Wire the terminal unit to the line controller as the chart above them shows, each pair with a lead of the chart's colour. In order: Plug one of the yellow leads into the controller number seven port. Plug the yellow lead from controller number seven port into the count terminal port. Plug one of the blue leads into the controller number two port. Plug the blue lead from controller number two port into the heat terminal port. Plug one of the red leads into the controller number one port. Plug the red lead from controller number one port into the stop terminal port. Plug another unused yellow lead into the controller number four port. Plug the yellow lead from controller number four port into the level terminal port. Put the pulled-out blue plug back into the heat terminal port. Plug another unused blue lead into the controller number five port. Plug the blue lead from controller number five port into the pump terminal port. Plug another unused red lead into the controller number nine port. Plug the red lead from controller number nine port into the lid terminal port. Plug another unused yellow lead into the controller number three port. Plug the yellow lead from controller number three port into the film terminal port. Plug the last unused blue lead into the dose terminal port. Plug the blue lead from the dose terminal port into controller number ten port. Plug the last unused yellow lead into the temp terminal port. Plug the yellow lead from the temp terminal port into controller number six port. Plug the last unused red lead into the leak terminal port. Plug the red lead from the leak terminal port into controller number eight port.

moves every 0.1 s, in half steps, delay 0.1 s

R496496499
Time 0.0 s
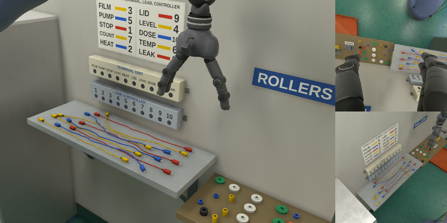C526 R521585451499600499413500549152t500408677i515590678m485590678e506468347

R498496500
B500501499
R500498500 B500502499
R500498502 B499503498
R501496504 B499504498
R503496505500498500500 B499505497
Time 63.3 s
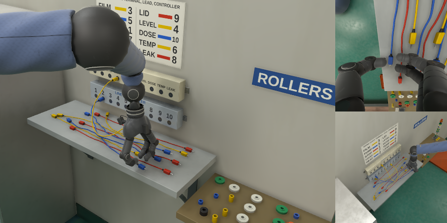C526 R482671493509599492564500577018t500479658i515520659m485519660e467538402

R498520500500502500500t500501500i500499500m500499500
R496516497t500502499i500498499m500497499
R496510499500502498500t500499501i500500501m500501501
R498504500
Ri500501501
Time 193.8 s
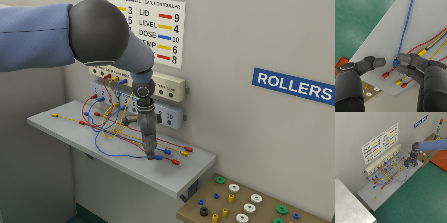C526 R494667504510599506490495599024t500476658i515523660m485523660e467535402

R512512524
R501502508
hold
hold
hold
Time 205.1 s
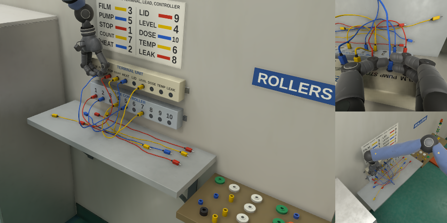C526 R429623586517599497420516558004t500483659i515506660m485514659e416502484

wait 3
R498496500t500510494i500495496m500494497
Rt500501497i500507499m500502499
Rt500495499i500515500m500507501
Rt500493500m500508501
Rt500493501i500510501m500507501
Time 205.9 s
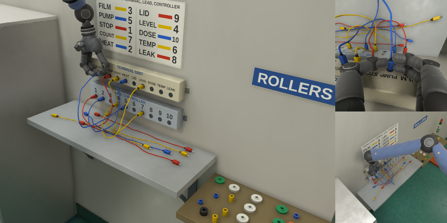C526 R429623585517599497420516558016t500479658i515518659m485518660e417502484

R496496499t500497501m500506501
R495492495
R486476484t500501500
R485460469m500499500
R508458449500502500500
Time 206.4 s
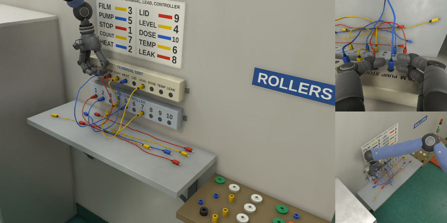C526 R428618581517598497421516559023t500477659i515522660m485523660e418498480

R541466431500506500500m500498500
R567480423500514502500e550488439
R576492425502522502500e550498441
R578494427502528502500e550504441
R578492429502530500500
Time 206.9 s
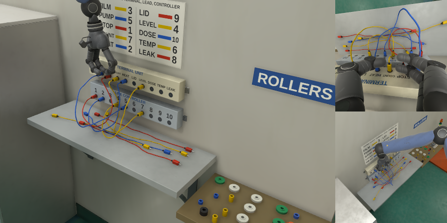C526 R445614563515599496430514570022t500477659i515522660m485522660e432494462

R576490429502532500500
R578492427502532500500
R580492425502530500500e540510439
R578494427502530500500e535508441
R576492429502530500500e535514443
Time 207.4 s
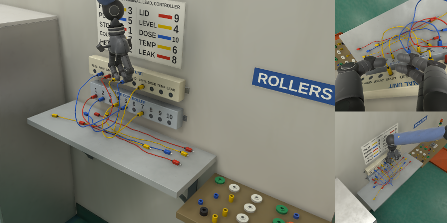C526 R469613541513599494456511589022t500477659i515522660m485522660e444495443

R578492427502532500500e533514442
R578494427502532498500e529514444
R578492427502530498500e527514443
R576492427502530498500e526516447
R578490427502530498500e522512449
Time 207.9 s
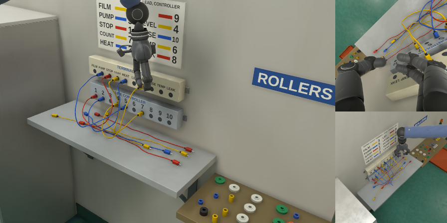C526 R491611521512599494484508598022t500477659i515522660m485522660e453497426

R578494427502532498500e519514452
R578498429504532499500
R571512436504534499500
R559534444503536496500
R540564462503536496500
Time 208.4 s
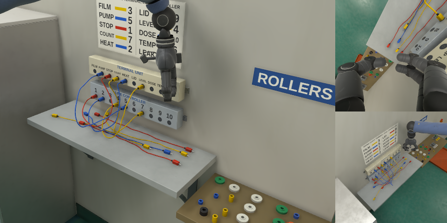C526 R510617504511599494516505599022t500477659i515522660m485522660e458503413

R521588479503534496500e518560503
R507602491503534496500e516566515
R498604498503532496500e516572517
R496604499503530496500e513572518
R496604497503530496500e511574522
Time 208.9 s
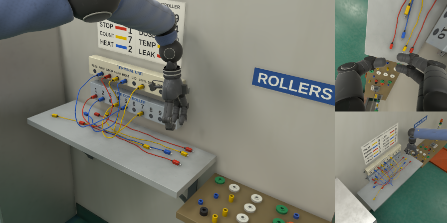C526 R512643502511599492542503591022t500477659i515522660m485522660e463519414

R496604499503528496500e507572519
R496602499503526496500e505572519
R496582501503518496500
R496560499502508498500
R498530500
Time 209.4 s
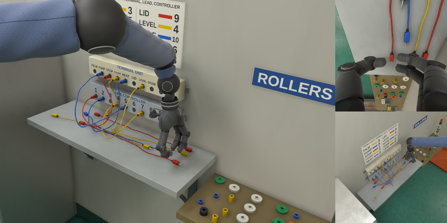C526 R512667502511599491559501581022t500477659i515522660m485522660e464535418

hold
hold
hold
hold
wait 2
R498496502
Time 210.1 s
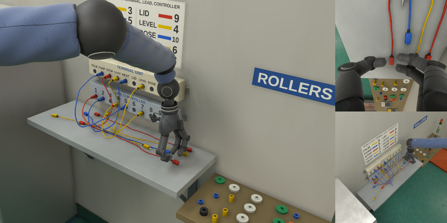C526 R512669502511599492559500581022t500477659i515522660m485522660e464536418

hold
hold
hold
R498506498t500501499i500499499m500499499
R501516496t500505497i500496498m500495498
R501520496t500501499i500499500m500498499
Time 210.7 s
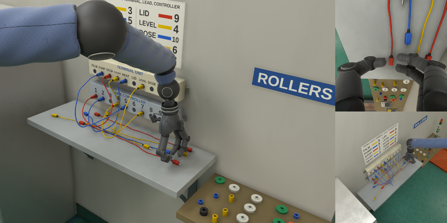C526 R513671502511599492559500581020t500478658i515521659m485520659e464537419

R500520498t500505498i500496499m500495498
R500518498t500500502i500499501m500500501
R500512498t500502500i500498500m500498500
R498504498t500498501i500501501m500502501
Rt500499501m500501501
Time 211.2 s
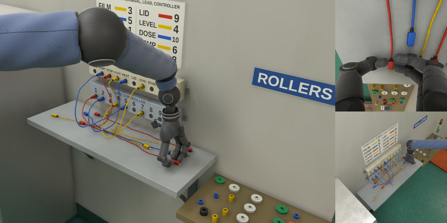C526 R513675502511599492559500581014t500481657i515518658m485518659e464540419

Ri500502502
Ri500502503
R498500498t500504500i500498502m500496500
R498498498t500505500i500497502m500495500
R499496496i500497501m500495500
Rt500499500i500496501m500499500
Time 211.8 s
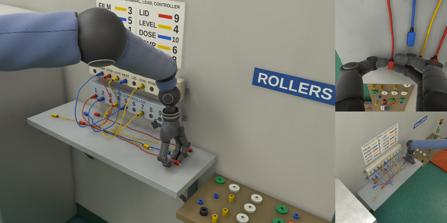C526 R513675502511599492559500581010t500484658i515516659m485516660e464540419

R496494497i500496501m500501500
Ri500496501
R498494500i500496501
R498494500i500495500
Ri500495500
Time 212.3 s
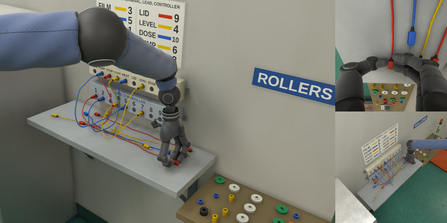C526 R513674502511599492559500581009t500482659i515510661m485516661e464540419

Ri500494499
Rt500503499i500498499m500497499
Rt500508496i500495496m500493496
Rt500513493i500491494m500489494
Rt500514492i500489493m500489494
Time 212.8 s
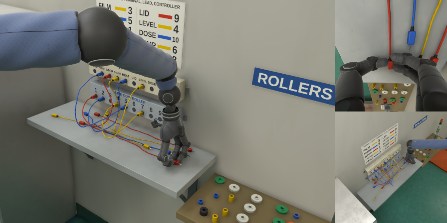C526 R513674502511599492559500581006t500483658i515508660m485515660e464540419

hold
hold
hold
R498488500e496494512
R498476500e497488508
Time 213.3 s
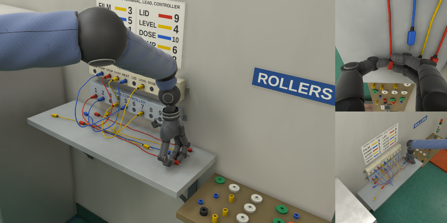C526 R514674501511599492559500581005t500483658i515508660m485514659e464538419

R496460501
R496446499500498500500
R494430497500492500500
R493422495500484500500
R488428498500472500500
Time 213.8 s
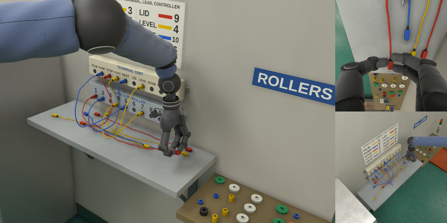C526 R513657501512599493552499586005t500483658i515508660m485514659e464530414

R481442503500466502500e497462491
R472454508498464502500
R468460513498462500500
R464468513500462500500
R461466514500464500500
